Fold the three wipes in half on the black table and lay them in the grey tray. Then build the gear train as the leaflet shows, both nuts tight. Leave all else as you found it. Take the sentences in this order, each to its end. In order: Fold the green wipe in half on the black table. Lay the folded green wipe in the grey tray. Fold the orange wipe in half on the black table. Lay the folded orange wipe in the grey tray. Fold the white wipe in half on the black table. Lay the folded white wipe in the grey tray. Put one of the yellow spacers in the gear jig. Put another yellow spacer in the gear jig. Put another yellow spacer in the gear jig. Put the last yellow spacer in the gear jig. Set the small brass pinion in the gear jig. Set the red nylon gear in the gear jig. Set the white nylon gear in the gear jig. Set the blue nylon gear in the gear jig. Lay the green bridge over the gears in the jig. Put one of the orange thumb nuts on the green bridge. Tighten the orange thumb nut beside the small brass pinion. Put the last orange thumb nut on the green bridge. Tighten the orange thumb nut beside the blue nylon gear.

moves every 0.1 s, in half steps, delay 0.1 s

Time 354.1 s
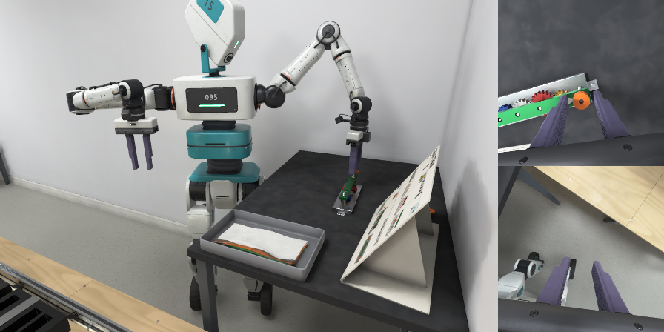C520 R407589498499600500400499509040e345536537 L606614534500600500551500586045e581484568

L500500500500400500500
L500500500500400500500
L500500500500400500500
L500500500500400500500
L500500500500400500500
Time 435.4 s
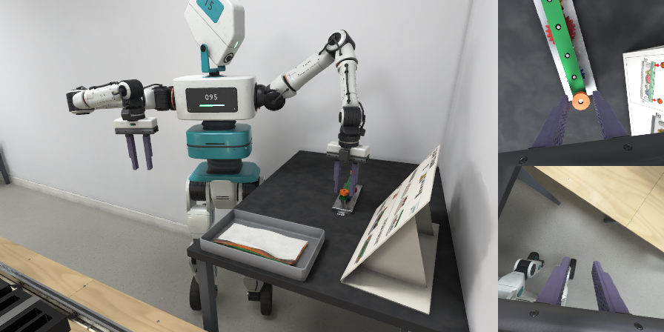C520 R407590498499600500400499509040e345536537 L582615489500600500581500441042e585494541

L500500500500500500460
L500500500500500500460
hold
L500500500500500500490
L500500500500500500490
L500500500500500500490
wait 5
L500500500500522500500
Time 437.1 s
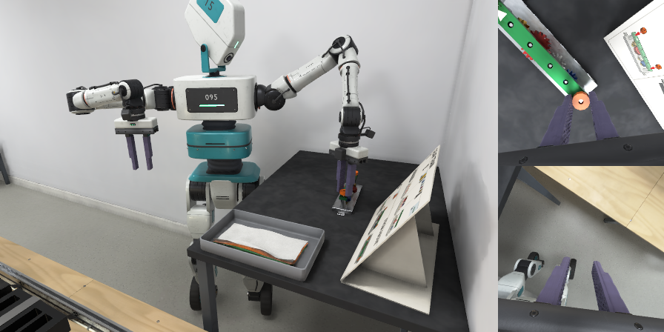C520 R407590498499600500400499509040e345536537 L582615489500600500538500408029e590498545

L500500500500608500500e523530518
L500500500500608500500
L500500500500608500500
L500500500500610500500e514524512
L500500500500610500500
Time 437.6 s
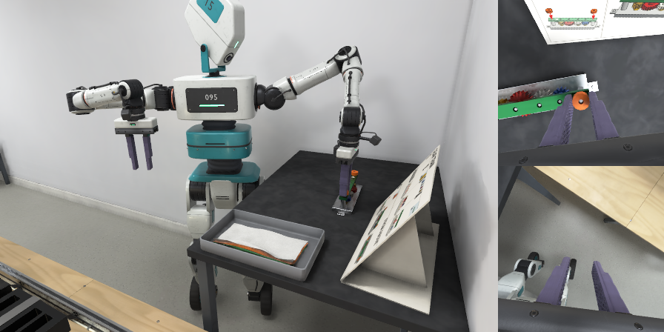C520 R407589497499600500400499509040e345536537 L582615489500600500441500419029e596507551

L500500500500608500500
L500500500500608500500e510518510
L500500500500608500500
L500500500500610500500
L501500502500610500500
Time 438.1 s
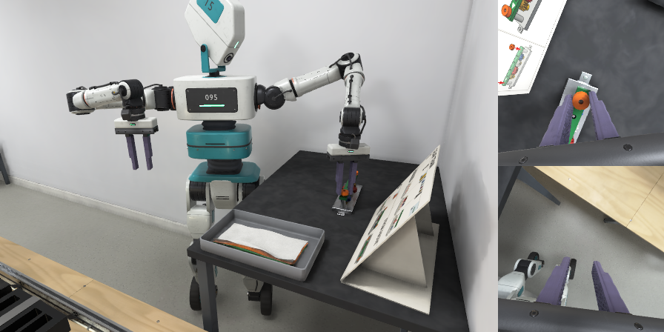C520 R407589498499600500400499509040e345536537 L582615489500600500400500509029e599513553

L501500502499608498500e504510505
L501500502500608500500
L501500502500608500500
L501500502500610500500
L500500500500610500500e504506505
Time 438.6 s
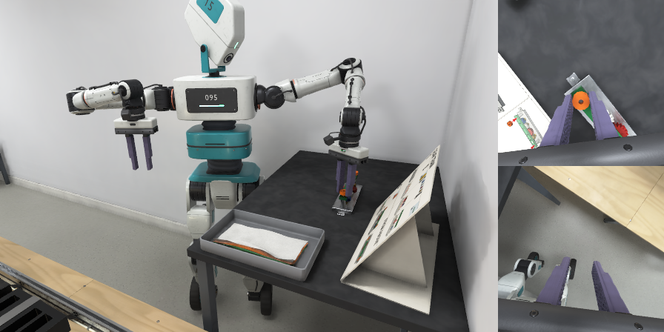C520 R407590498499600500400499509040e345536537 L582615489500600500456500590029e601517555

L500500500500608500500
L500500500500608500500
L500500500500610500500
L500500500500610500500
L500500500500608500500
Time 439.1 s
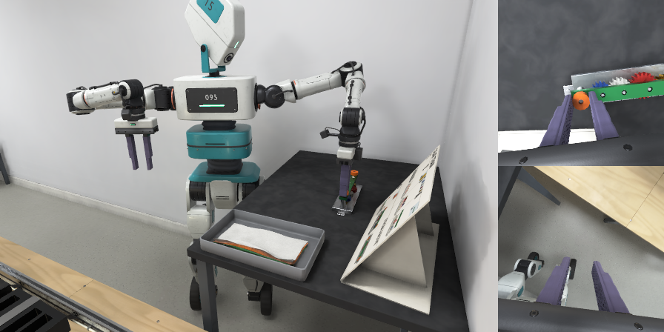C520 R407589498499600500400499509040e345536537 L582615489500600500546500589029e602520556

L500500500500608500500
L500500500500606500500
L500500500500586500500
L500500500500562500500
L500500500500534500500
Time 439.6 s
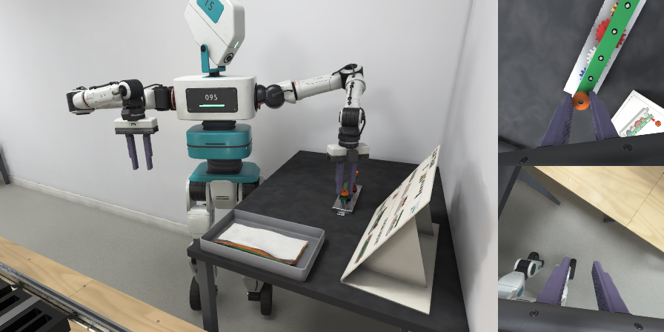C520 R407589498499600500400499509040e345536537 L582615489500600500600500504029e603522556

hold
hold
L500500500500500500515
L500500500500500500514
hold
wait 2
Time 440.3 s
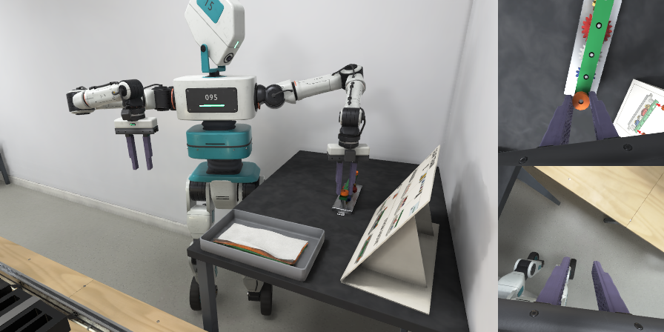C520 R407589498499600500400499509040e345536537 L582615489500600500599500489029e603523557

hold
hold
hold
L500500500500476500500e498490501
L500500500500450500500
L500500500500424500500
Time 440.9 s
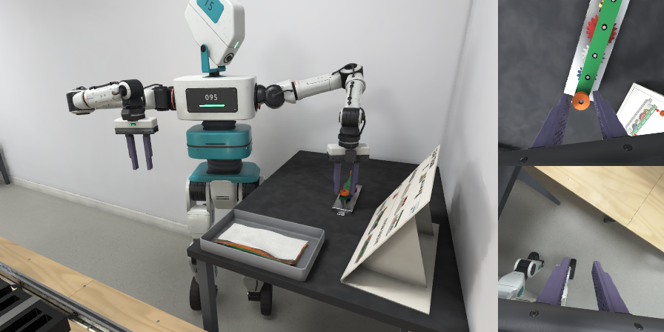C520 R407589498499600500400499509040e345536537 L582615489500600500600500501043e603522556

L500500500500402500500
L500500500500394500500
L500500500500392500500
L500500500500390500500e496484498
L500500500500390500500
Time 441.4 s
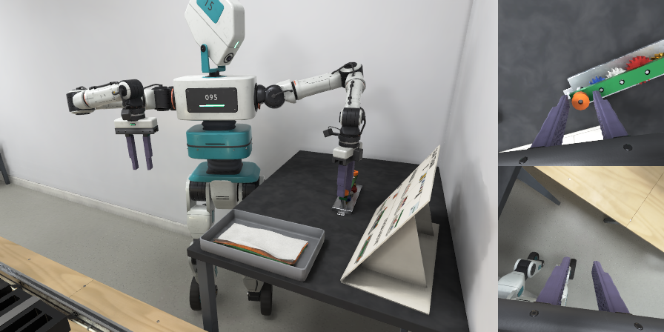C520 R407589498499600500400499509040e345536537 L582616489500600500559500581043e602521556

L500500500500392500500
L502500499500392500500
L500500500500392500500
L500500500500392500500e495486496
L500500500500392500500
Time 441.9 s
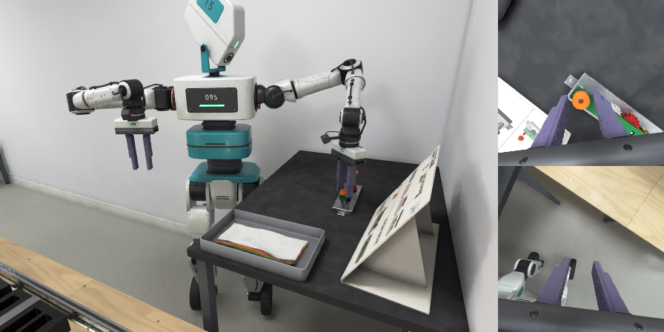C520 R407589498499600500400499509040e345536537 L582616489500600500461500592043e601518555

L500500500500390500500
L498500501500390500500
L500500500500392500500e492480493
L500500500500392500500
L500500500500392500500
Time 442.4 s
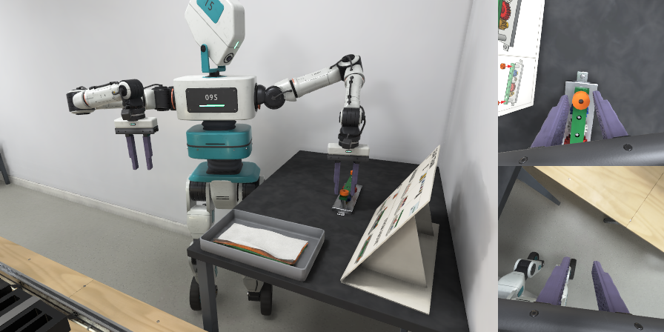C520 R407589498499600500400499509040e345536537 L582616489500600500401500514043e600514554

L499500498500390500500e490480490
L500498500500390500500
L500500500500392500500
L500500500498392501500e487476490
L500500500498392501500
